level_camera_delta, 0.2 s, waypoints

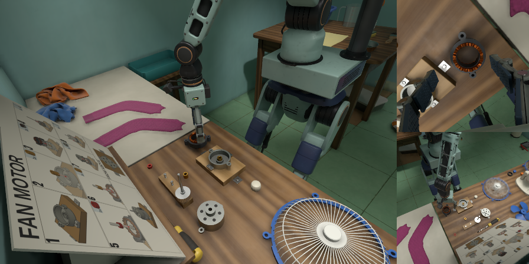R -49 498 635, 0 100 -1, -14 1 99, 96. Base. Camera 1338, -6 63 78, 100 10 0

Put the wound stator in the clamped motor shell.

R494503511500505500500 B500500500
